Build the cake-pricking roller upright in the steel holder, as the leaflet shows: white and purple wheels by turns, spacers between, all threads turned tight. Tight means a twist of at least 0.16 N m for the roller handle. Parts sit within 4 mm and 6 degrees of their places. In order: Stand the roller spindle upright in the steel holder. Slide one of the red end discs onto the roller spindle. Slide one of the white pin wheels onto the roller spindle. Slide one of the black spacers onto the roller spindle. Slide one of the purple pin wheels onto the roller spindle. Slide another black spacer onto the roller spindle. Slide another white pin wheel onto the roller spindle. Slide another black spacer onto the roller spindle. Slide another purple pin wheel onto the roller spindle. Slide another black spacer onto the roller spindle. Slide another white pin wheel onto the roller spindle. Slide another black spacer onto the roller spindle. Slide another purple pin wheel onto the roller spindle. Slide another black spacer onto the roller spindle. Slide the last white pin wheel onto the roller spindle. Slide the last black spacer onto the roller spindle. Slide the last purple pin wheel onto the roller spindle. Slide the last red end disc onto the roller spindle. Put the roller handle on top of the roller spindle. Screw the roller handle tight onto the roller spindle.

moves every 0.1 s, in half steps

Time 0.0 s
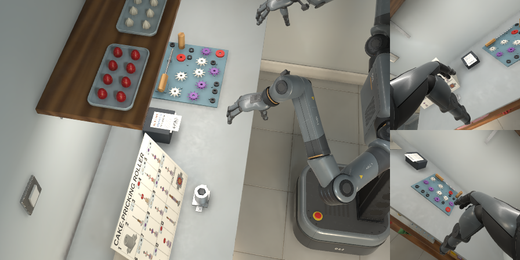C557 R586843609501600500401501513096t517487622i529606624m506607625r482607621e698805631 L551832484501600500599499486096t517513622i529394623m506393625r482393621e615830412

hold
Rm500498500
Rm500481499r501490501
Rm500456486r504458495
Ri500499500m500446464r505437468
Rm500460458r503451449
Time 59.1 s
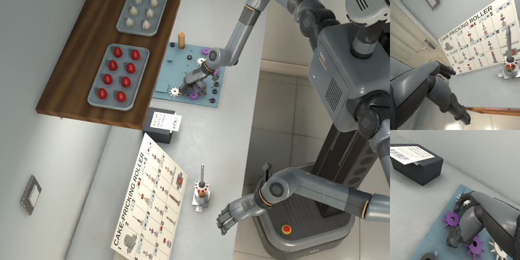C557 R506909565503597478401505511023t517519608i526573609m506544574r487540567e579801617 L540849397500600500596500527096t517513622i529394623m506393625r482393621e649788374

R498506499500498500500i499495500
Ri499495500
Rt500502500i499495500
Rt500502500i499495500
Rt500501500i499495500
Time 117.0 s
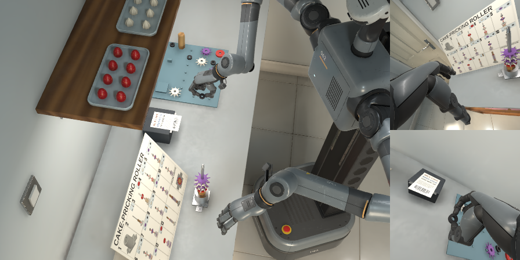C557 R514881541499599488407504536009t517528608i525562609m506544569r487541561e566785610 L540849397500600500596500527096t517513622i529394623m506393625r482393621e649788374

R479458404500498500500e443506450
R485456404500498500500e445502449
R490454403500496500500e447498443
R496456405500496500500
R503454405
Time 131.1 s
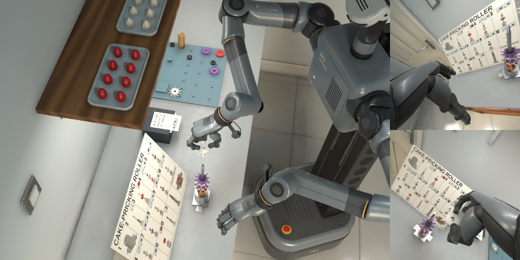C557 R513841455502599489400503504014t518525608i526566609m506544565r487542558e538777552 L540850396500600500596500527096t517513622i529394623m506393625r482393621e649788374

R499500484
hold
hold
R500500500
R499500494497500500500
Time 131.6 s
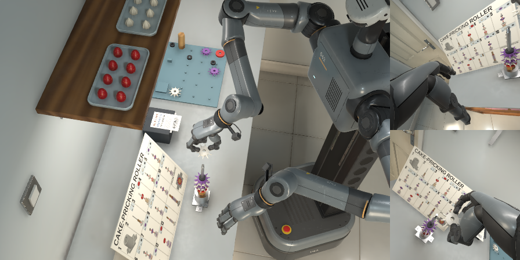C557 R513841454502599488400503504014t518525608i526566609m506544565r487542558e538777550 L540849397500600500596500527096t517513622i529394623m506393625r482393621e649788374

R499502484491500498500
R498504473487502498500
R497504468484504498500
R497506468486504499500e500508487
R498510476488502499500
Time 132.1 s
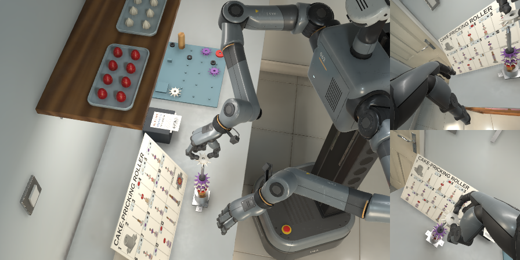C557 R512842446503597476400505506014t518525608i526566609m506544565r487542558e538780547 L540849397500600500596500527096t517513622i529394623m506393625r482393621e649788374

R498516486493502500500
R499522494
R500524500
R500524500
R500524500
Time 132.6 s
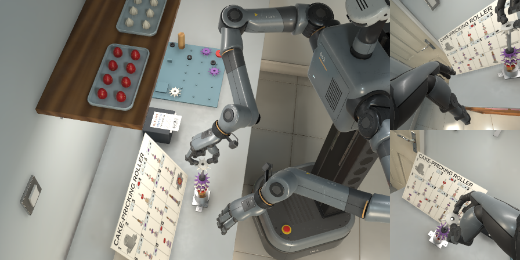C557 R512848445503597474400505506014t518525608i526566609m506544565r487542558e538784546 L540849397500600500596500527096t517513622i529394623m506393625r482393621e649788374

R500524500
R502530501
R500544500
R500554500e500524490
R500560500e502528491
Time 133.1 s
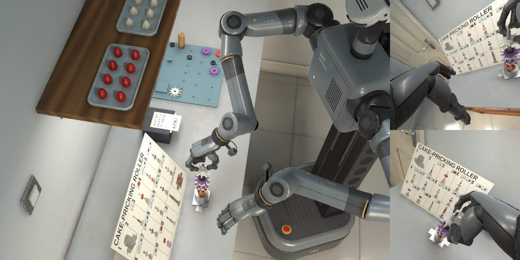C557 R512860445503597474400505506014t518525608i526566609m506544565r487542558e538789545 L540849397500600500596500527096t517513622i529394623m506393625r482393621e649789374

R500552500e502526494
R502538501e502520491
R502522501t500502499i500497500e501512498
R500512500t500501500i500499500e501506496
Rt500499500i500501500
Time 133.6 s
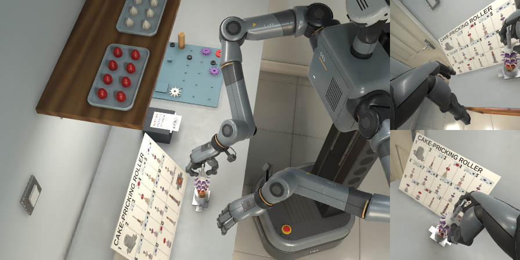C557 R512867445503597474400505506014t517525608i526566609m506544565r487542558e538794543 L540849397500600500596500527096t517513622i529394623m506393625r482393621e649788374

Rt500498500i500502499
Rt500497500i500503500
Rt500493500i501507500m500499504r500499504
Rt500495500m500500506r500499505
Rm500500506r500499506
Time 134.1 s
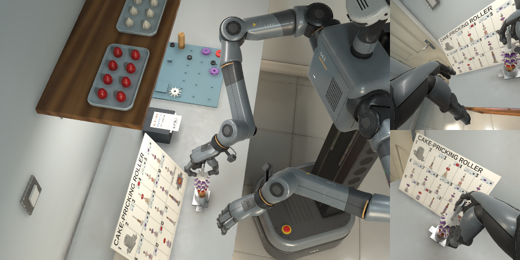C557 R512867445503597474400505506024t517518608i526573609m506544570r487541562e538793543 L540849397500600500596500527096t517513622i529394623m506393625r482393621e649788374

Ri500502500m500500505r500499505
R501494506m500500504
R500480513r500500502
R502472531
R505478561
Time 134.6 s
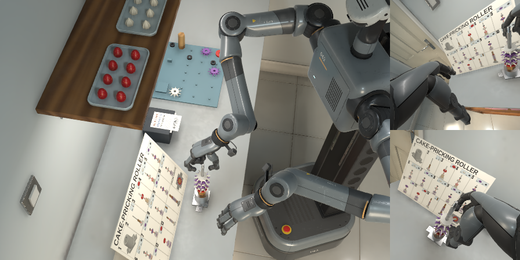C557 R513863449503597474400505506025t517518608i527575609m506544574r487540566e538791547 L540850396500600500596500527096t517513622i529394623m506393625r482393621e649788374

R503490582500502500500t500505500i500495500e500484577
R501500593500504500500t500505499i499496499e505484581
R499508599501508498500t500501500i500499500e511488583
R496514602504510498500t500501499i500497499e516494582
R495520604504512498500t501507498i500491497m500500498r500500498e523494580
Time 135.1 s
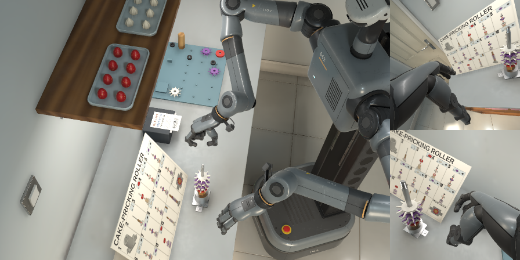C557 R513865476502597475401505512018t517522607i526570608m506544574r487540566e540788569 L540850397500600500596500527096t517513622i529394623m506393625r482393621e649788374

R494522605503512500500t500502500i500499500m500500501r500500501e527492578
R494522605503512500500t500505499i500496499m500500499r500500499e530492577
R494522605504512498500t499497501i500504502m500500501r500500501e535496574
R492520604504512498500e539492569
R493520602503512500500t500497501e542490564
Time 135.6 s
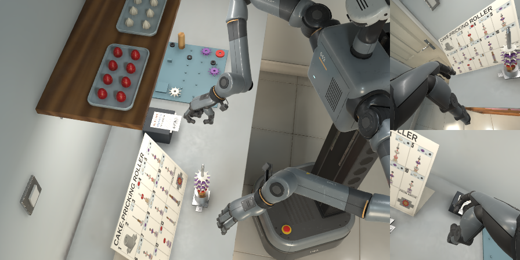C557 R511871504500597477403506524016t517524607i526569609m506544575r487540566e548786590 L540849397500600500596500527096t517513622i529394623m506393625r482393621e649788374

R494520605503512500500e546486562
R494520605503512500500
R495520604503512500500
R494522605504514498500
R492520604504514498500
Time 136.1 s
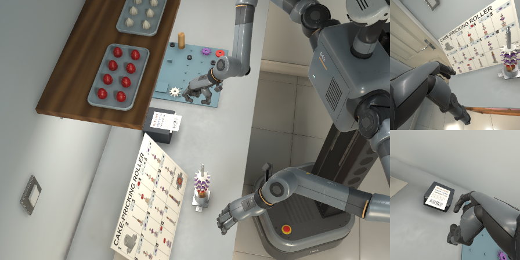C557 R509876533499598480407506536017t517523608i526570609m506544575r487540566e562783606 L540849397500600500596500527096t517513622i529394623m506393625r482393621e649788374

R493520607503512500500
R494520605503512500500
R494520605503512500500
R494522605503512500500
R494522605503512500500
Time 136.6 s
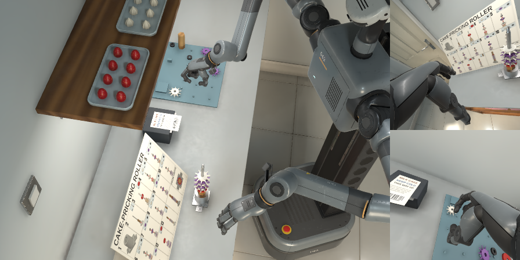C557 R507882561497598482411506546017t517523608i526570609m506544575r487540566e575779615 L540849397500600500596500527096t517513622i529394623m506393625r482393621e649788374

R492520604503512500500
R492520604503514500500
R494520605503514500500
R494520605503512500500
R494520605503512500500
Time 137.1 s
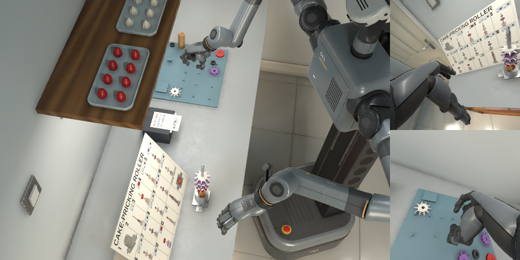C557 R505887590496599485417505556017t517523608i526570609m506544575r487540566e583776618 L540849397500600500596500527096t517513622i529394623m506393625r482393621e649788374

R495520604503512500500
R494518605503512500500
R492520604503514500500e498500499
R494528595503512500500
R493542572503508500500
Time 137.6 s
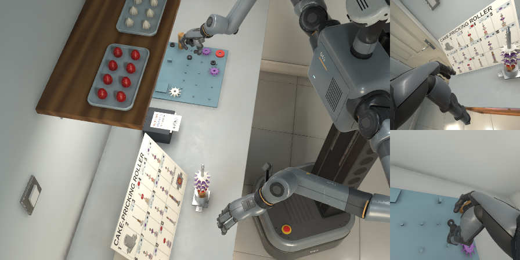C557 R504894617495599488424504565017t517523608i526570609m506544575r487540566e584777619 L540849397500600500596500527096t517513622i529394623m506393625r482393621e649788374

R499552549503506500500
R499550522
R499536504
R500516497
hold
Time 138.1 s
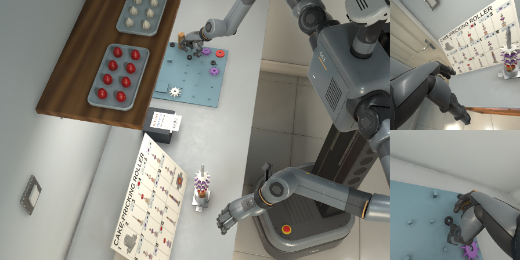C557 R504903621495599489425504566017t517523608i526570609m506544575r487540566e579784617 L540849397500600500596500527096t517513622i529394623m506393625r482393621e649788374

hold
hold
R497516500
R494530501
R494534501
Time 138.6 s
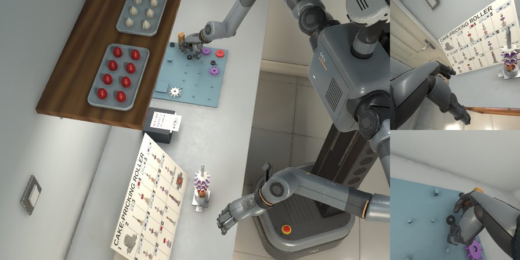C557 R503908621495599489425504566017t517523608i526570609m506544575r487540566e578786617 L540849397500600500596500527096t517513622i529394623m506393625r482393621e649788374

R497528500t500503500i500497500
R500518500t500505500i500495500
Ri500495500
R501502498i500495500
Ri500495500
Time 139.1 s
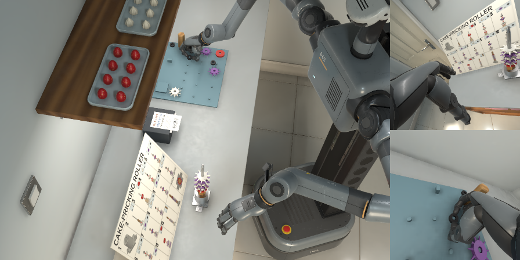C557 R503910622495599489425503566010t517528608i525564609m506544575r487540566e576790616 L540849397500600500596500527096t517513622i529394623m506393625r482393621e649788374

Ri500499500
Rt500499499i500499499
Rt501502498i500497498m500500497r500500497
hold
Rt501504499i500496499m500500497r500500497
Rt500503500m500500497r500500497
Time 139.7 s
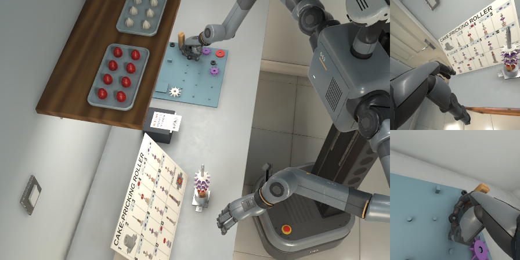C557 R503911621495599489425503566008t518529607i525562608m506544571r487540563e576790616 L540849397500600500596500527096t517513622i529394623m506393625r482393621e649788374

R500498500i500495499m500500497r500500497
R500490500m500500497r500500497
R500476500t501504499m500500497r500500497
R501452498
R501436488m500500497r500501498
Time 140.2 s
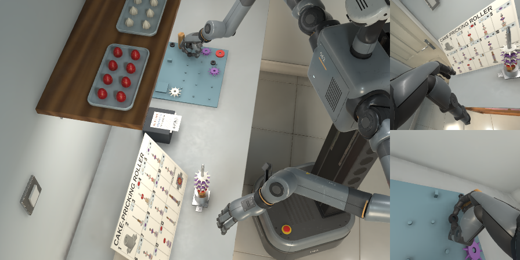C557 R503903621495599489425503566008t517528607i525562609m506544567r487541559e578786617 L540849397500600500596500527096t517513622i529394623m506393625r482393621e649788374

R502438454500496500500
R501446421500494500500
R500454400500492500500m500501498r500501499e502474497 L500500500
R499462394501492498500
R499464394500492497500
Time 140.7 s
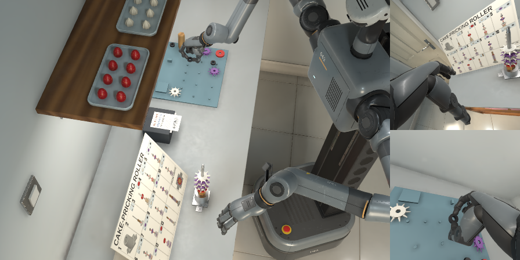C557 R503890598495599489421503562009t517528607i525562609m506545563r487542557e581777617 L540849397500600500596500527096t517513622i529394623m506393625r482393621e649788374

R502466394498492499500
R503466392500492500500
R500466393500492500500
R500464393500490500500
R499464394500490500500e468500483
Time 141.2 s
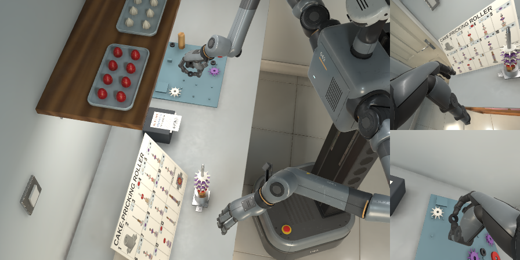C557 R503881569496599488417503555009t517528607i525562609m506545563r487542557e576778615 L540849397500600500596500527096t517513622i529394623m506393625r482393621e649788374

R501466396498492499500e459504475
R503464392498492499500e456504472
R506464395500492500500e454506468
R507464393500492500500e450506463
R508466396500492500500e449506457
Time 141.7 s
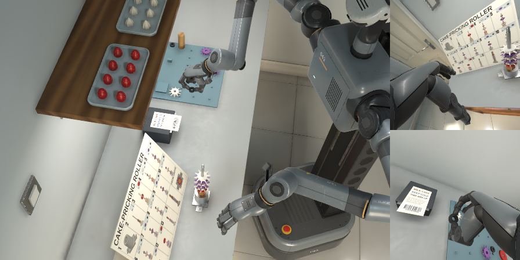C557 R504871540497599488413504549009t517528607i525562609m506545563r487542557e564779607 L540849397500600500596500527096t517513622i529394623m506393625r482393621e649788374

R510462393500490500500
R512464394500492500500
R515462394498492499500
R516462395498492499500e452500437
R516464395500490500500e453492430
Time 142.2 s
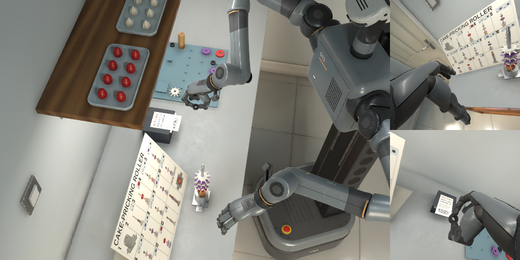C557 R508861512498599488409504542009t517528607i525562609m506545563r487542557e551780593 L540849397500600500596500527096t517513622i529394623m506393625r482393621e649788374

R516464395500490500500
R518464396500492500500
R518464396500492500500
R517462398500492500500e472490417
R518462396500492500500e477488410
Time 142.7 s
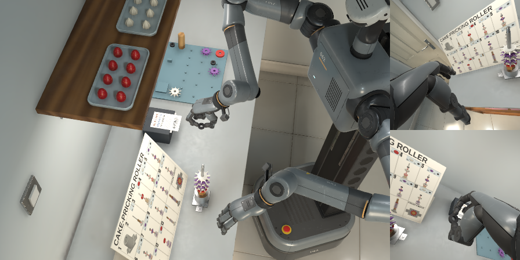C557 R512851483499599488406504534009t517528607i525562609m506545563r487542557e541779571 L540850397500600500596500527096t517513622i529394623m506393625r482393621e649788374

R519464397500490500500e483490415
R519462394498490499500e489494412
R517464400498492499500e495494414
R509474412499494502500e500496420
R501486426499496502500e503500432
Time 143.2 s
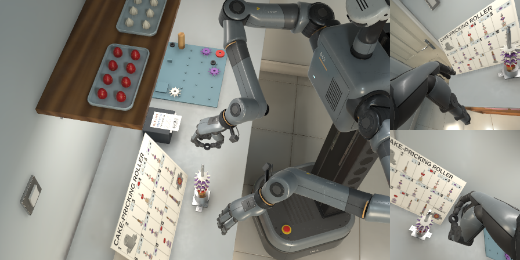C557 R516843457500599488404503528009t517528607i525562609m506545563r487542557e538777548 L540850397500600500596500527096t517513622i529394623m506393625r482393621e649788374

R494494441
R489500457
R492500477
hold
hold
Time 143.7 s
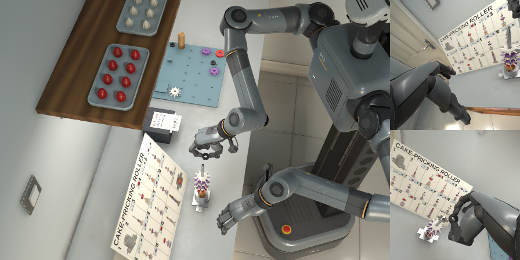C557 R515843449500599488404504527009t517528607i525562609m506545563r487542557e539778539 L540849397500600500596500527096t517513622i529394623m506393625r482393621e649788374

hold
hold
hold
R492504487498500499500
R488508476
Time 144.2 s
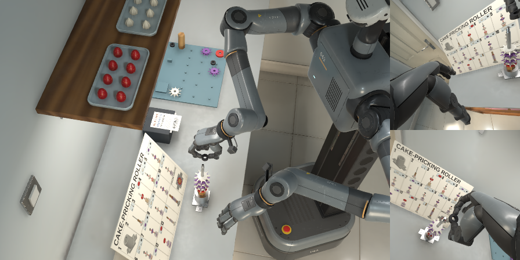C557 R514843447501599487404504527009t517528607i525562609m506545563r487542557e539778538 L540849397500600500596500527096t517513622i529394623m506393625r482393621e649788374

R491512476500500497500
R495516484
R498520493
R500522500
R499522502
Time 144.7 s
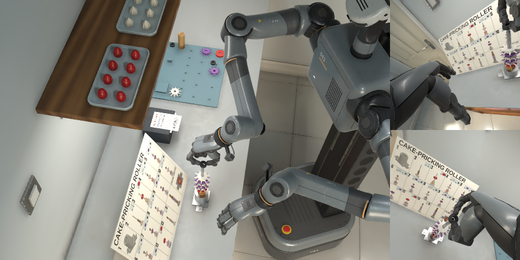C557 R513848444502599487404505527009t517528607i525562609m506545563r487542557e540781534 L540849397500600500596500527096t517513622i529394623m506393625r482393621e649788374

R499524502
R500526500
R500526500497500500500
R502534501494500501500e498510506
R502544501493500500500
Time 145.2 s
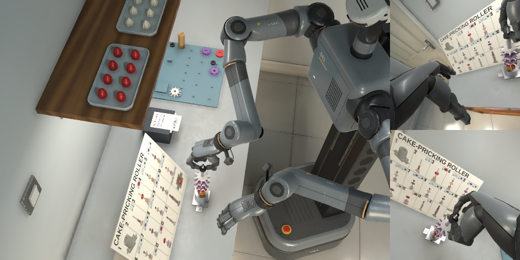C557 R513856444501599484404505527009t517528607i525562609m506545563r487542557e539785534 L540849397500600500596500527096t517513622i529394623m506393625r482393621e649788374

R502550501490500500500
R499550502490500500500
R499538502
R500524500498500499500t500503499i500496498
R501512498t500501500i500499500
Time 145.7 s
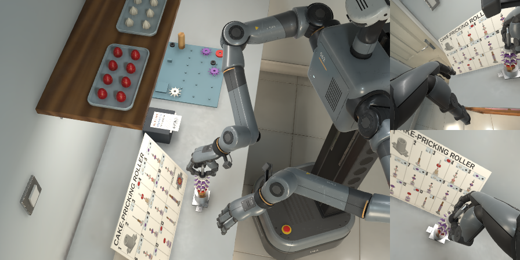C557 R513866444502598479404508527009t517528607i525562609m506545563r487542557e539791535 L540849397500600500596500527096t517513622i529394623m506393625r482393621e649788374

R502506501t500499500i500501500
Rt500498500i500501500
R500500500t500498500i500502500
Rt500497500i500503500
R500500500t501495500i501507500m500500502r500499501
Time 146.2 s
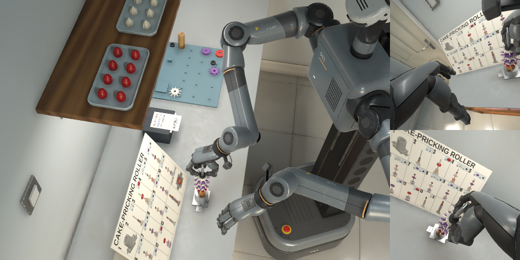C557 R513867444502598479404508527014t517525608i526565609m506545563r487542557e539792535 L540849397500600500596500527096t517513622i529394623m506393625r482393621e649788374

Rt501497500i501507500m500499506r500499505
Rt500499500i500506500m500498507r500499505
Rm500499507r500499506
Rm500500505r500499505
Ri500499500m500501504
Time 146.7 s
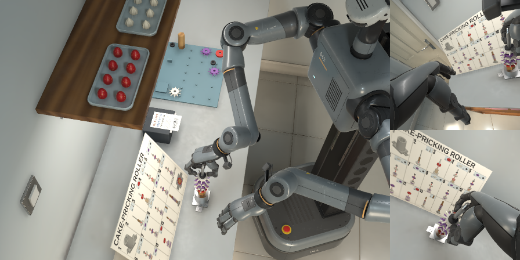C557 R513867444502598479404508527019t517523608i526572609m506543573r487540565e539792535 L540849397500600500596500527096t517513622i529394623m506393625r482393621e649788374

Ri500498500r500500502
hold
R502490507
R506476519
R511472543e490474540
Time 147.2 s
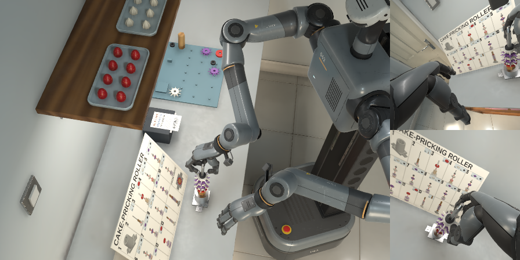C557 R513864447502598479404508527018t517523608i526570609m506544575r487540566e539790537 L540850397500600500596500527096t517513622i529394623m506393625r482393621e650788374

R517480570t500498500i500501500e489474564
R515494591500504500500t500495500i500504500e492482581
R506504602503508500500e498488583
R497514605504510498500i500503500e503492582
R490518607504512498500e508494586
